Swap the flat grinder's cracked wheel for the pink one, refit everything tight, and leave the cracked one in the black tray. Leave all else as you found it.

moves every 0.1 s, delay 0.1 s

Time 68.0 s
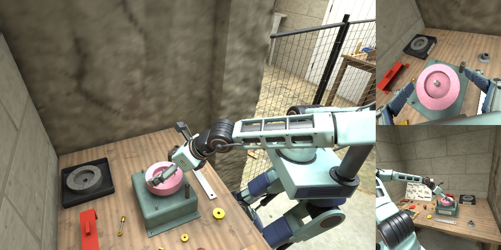C535 R479638389441573535551500586138e601563339

R507501552500512500500e483496503
R507506556500513500500e478499502
R507506556501514500500e475501502
R507506557501514500500e472501504
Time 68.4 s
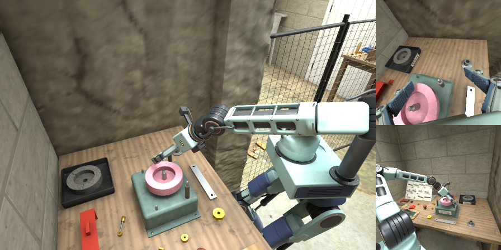C535 R482638410448573543564501577138e595561341

R507506556500513500500
R507508555500513500500
R507513552501513500500
R505526542501510500500
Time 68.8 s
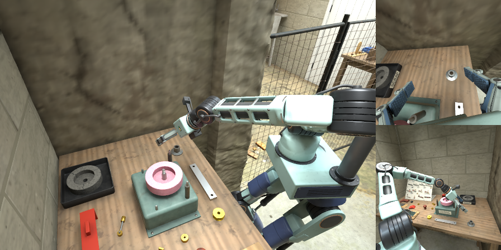C535 R486642434457573553578500562138e582561344

R504537530500507500500
R502537516500504500500
R501531505
R500517499
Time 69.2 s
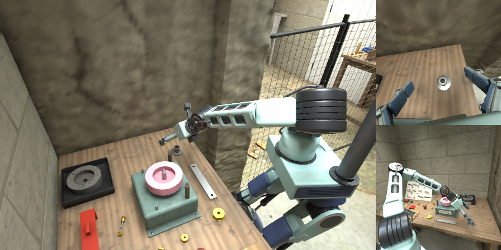C535 R487656446463573557584500555138e567563349

R500505499
hold
hold
hold
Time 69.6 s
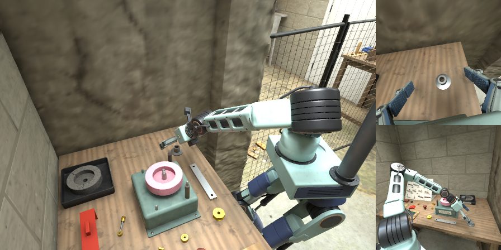C535 R487659445463573557584500555138e565563350

R501513502500500500460
R502525505500501500460
R502525504500501500460
R501518501500500500460
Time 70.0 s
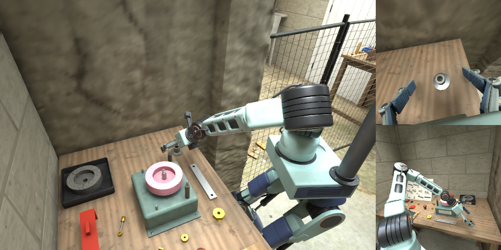C535 R488666447463573557584500554125e562563352

R501510499500499500460
R500503499500499500460
R500500500500500500460
R500500500500500500470
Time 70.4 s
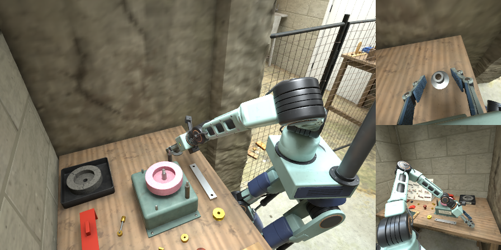C535 R488670447463573557584500555068e558561356

hold
hold
R500500500500500500469
hold
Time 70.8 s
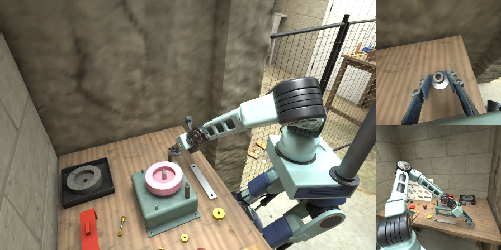C535 R488670447463573557584500555044e558561356

hold
hold
hold
hold
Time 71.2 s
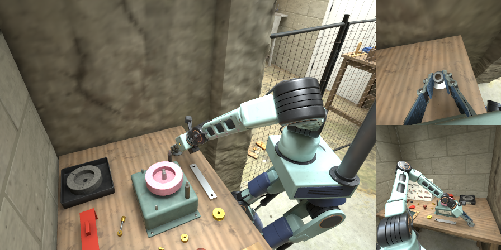C535 R488670447463573557584500555026e558561356

R500497500
R500481500e512499492
R500463498e524500484
R500449492500499500500e533502479
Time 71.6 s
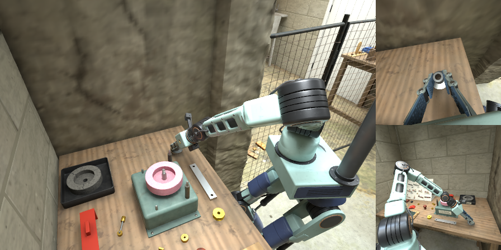C535 R488664446463573557584500555026e561561354

R498443485500497500500e538502478
R497444474500494500500e541502480
R496450465501492501500e542501483
R495458455501490501500
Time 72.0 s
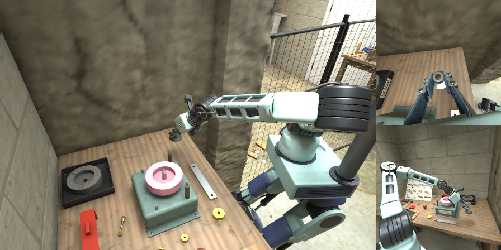C535 R487641438459574554580500560026e576560346

R494465447501488500500
R493474442501487500500
R493480441500486500500
R493482439500486500500
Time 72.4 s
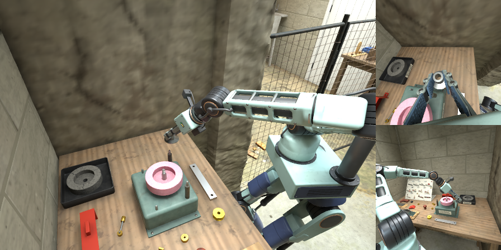C535 R484626412449573545566500575026e597561340

R494483438500486500500e528499501
R493488438500486501500
R494495444500487500500
R496511463499491500500
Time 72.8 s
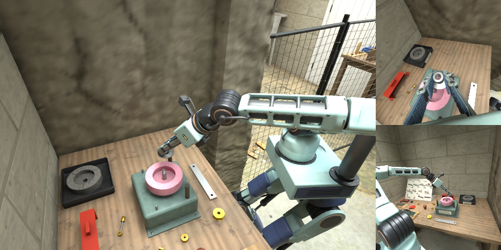C535 R481621386441573535550499586026e607562340

R498524484
R499520497
R500507499500499500500
R501501500
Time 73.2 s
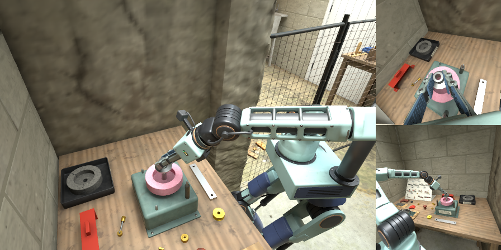C535 R480628382440573532547500588026e607563339

hold
R500501500
R499508500
R498515500
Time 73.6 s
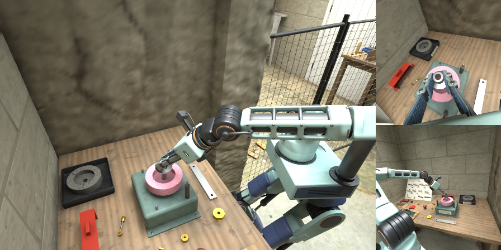C535 R480630382440573532547500588026e607563339

R499519500
R500520500
R500518500
R500516500
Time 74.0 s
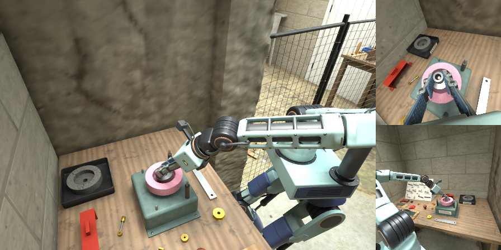C535 R480637382440573532547500588026e605565338

R500513500
R500510500
hold
hold
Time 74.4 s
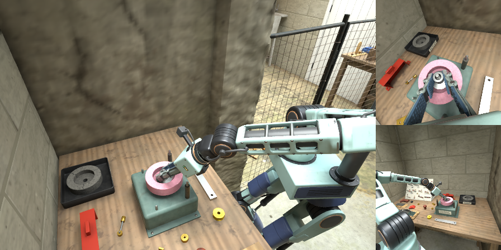C535 R480642382439573532547500589026e604566337

R500503500500500500513
hold
R500500500
R500497501499500499500
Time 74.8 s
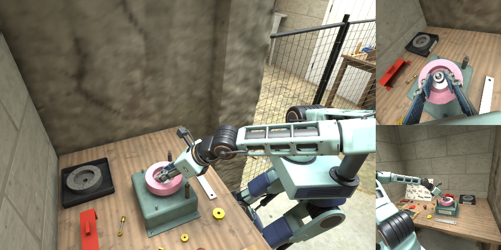C535 R480642382439572532547500589039e604566337

R500484500
R501470500500499499500e507490506
R509459497502495495500e512482512
R517458494504490489500e513475517
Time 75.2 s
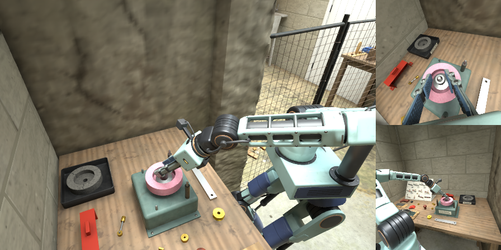C535 R480633382440574531545499589039e606564339

R527470491506483483500e513469524
R535488489508477478500e510467529
R539501487507473477500e508473526
R540508486506472477500e505479522
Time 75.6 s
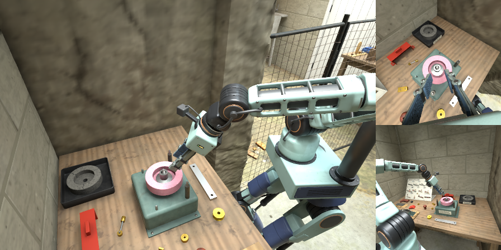C535 R493623377454586523516482597039e611551349

R539512486504471478500e501479523
R539515486502470479500e498482520
R540521486500470479500e495482521
R539528486498470480500e489480525
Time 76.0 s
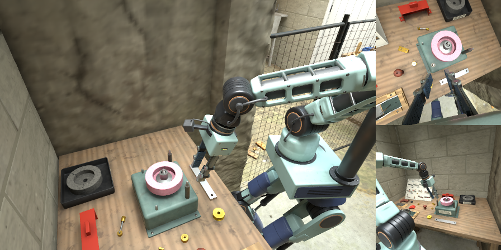C535 R510628371476596512467480592039e613542358

R535536488496472483500e483482524
R530544490496476487500e478488517
R521550491496483491500e475497504
R513550495497490494500
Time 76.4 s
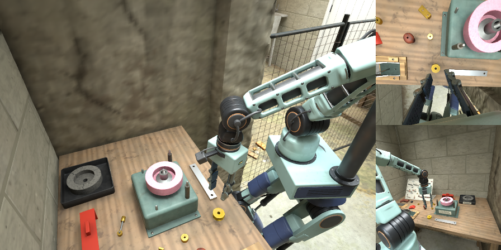C535 R525649365497600501430497571039e604536367

R506543498498495497500
R502534499
R501517500
hold
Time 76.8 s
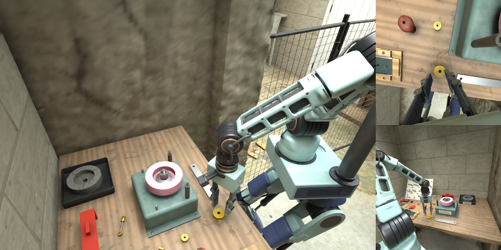C535 R526663365500600500426500568039e597539363

hold
hold
hold
R497512502500500500517
R495522503
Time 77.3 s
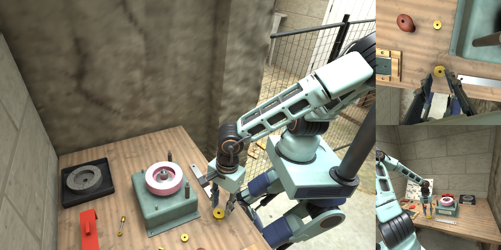C535 R527663365500600500427500568039e596539362

R495522503
R498516501
R500508500
R500503500
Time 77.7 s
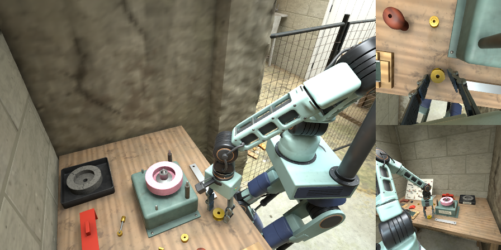C535 R525672366500600500427500568056e590543359

hold
hold
R500501500500500500472
hold
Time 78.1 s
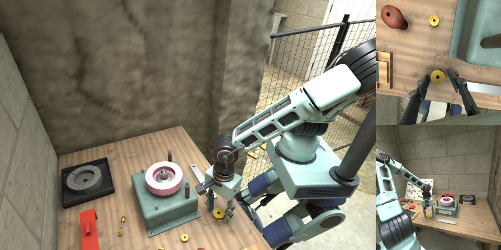C535 R525672366500600500426500568056e590543358

hold
hold
hold
hold
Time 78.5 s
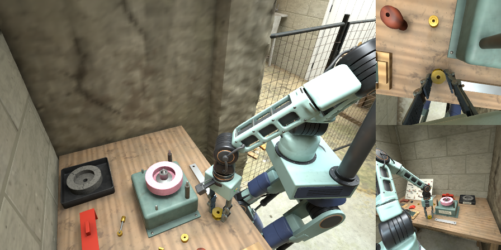C535 R525672366499600500426499568039e590543358

R501492499
R501474500
R498456502500496500500
R494445503500491500500e519481524
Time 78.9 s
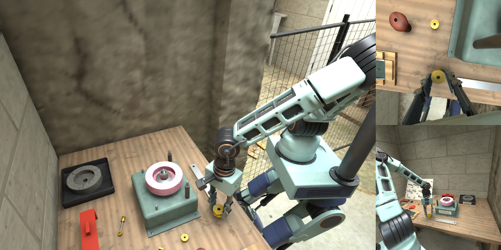C535 R525665366499600500426500567039e593541361

R488443504500484499500
R481443507501476499500e503486523
R475448510501469500500e498495509
R473456510500464500500e493503495
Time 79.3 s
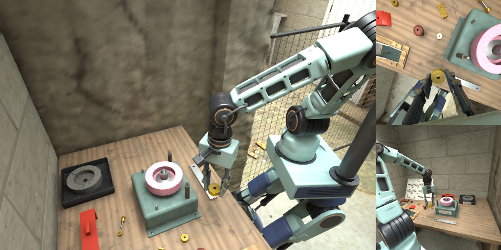C535 R518640368500600500410500544039e598533372

R471464510500461501500e487506491
R469471510500460501500e481503499
R469476511500460501500e477503501
R469480511500461501500e475503503
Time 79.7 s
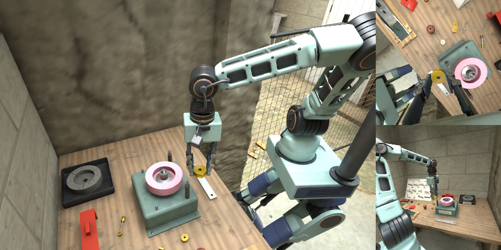C535 R506625373500600500401500487039e593534371

R470484510500461501500e474501507
R470486510500460501500e474500511
R471489511500461501500e474502511
R471492510500462501500e474504509
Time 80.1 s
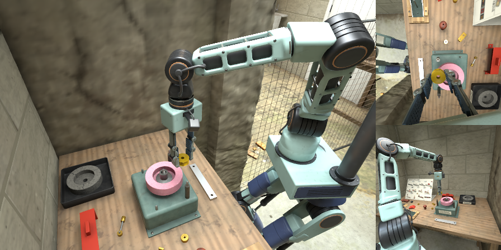C535 R493619378500600500425500434039e582535374

R471501510500462501500e472506507
R471516510500462501500
R479528508499471501500e477508506
R489532504500485501500e485504508
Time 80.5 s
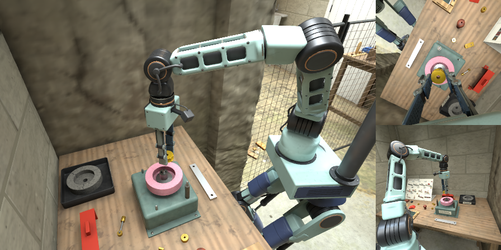C535 R481622382500600500471500404039e570538377

R497525501500495501500e493500506
R500511499e498499503
hold
R500500500
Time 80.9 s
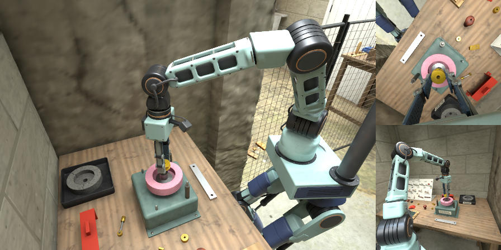C535 R480631383500600500479500402039e565539379

R500500500
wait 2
R500501500
R499504500
R499506500
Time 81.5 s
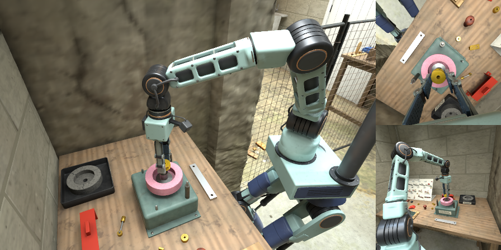C535 R480631383500600500479500402039e565539379

R500506500
R500505500
R500505500
R500505500
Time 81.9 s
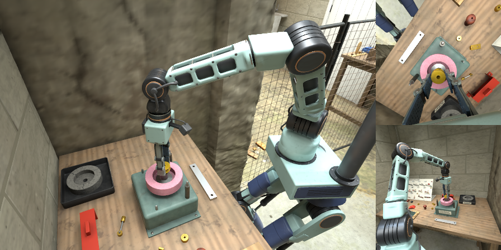C535 R479634383500600500479500402039e565539379

R500505500e498500502
R500506500e497500502
R500505500e498500501
hold
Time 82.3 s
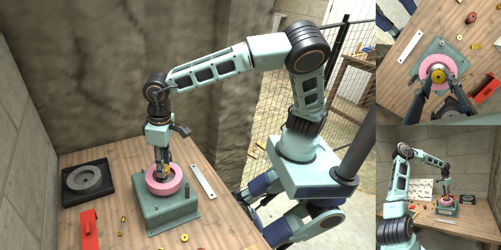C535 R479636383499600500479500402039e564539379

hold
R500502500500524499500
R500502500500549499500
R500502500500558499500
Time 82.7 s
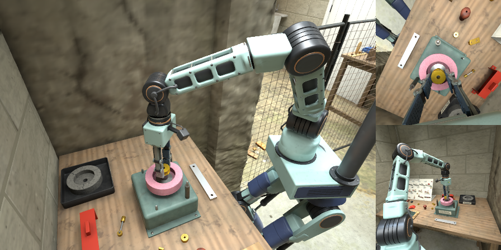C535 R479636383499600500456500410039e564540378

R500502500500558499500
R500502500500559499500e499513480
R500502500499559499500
R500502500499558499500
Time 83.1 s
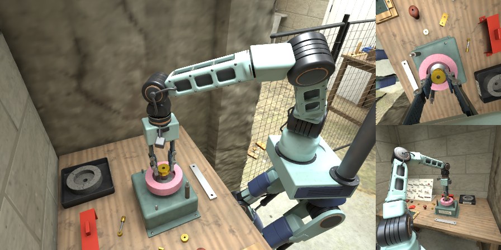C535 R479636383499600500403499476039e564544371

R500502500500558498500e498516480
R500502500500559498500
R500502500500558498500
R500502500499558498500e496519482
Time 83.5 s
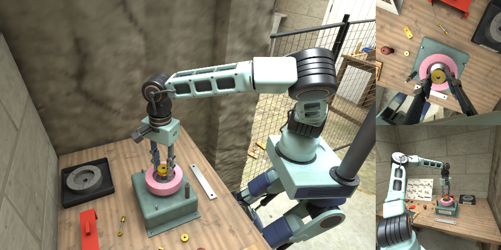C535 R479636383499600500419499558039e565549363

R500502500499559498500
R500502500499558498500
R500502500499559498500
R500502500498559498500
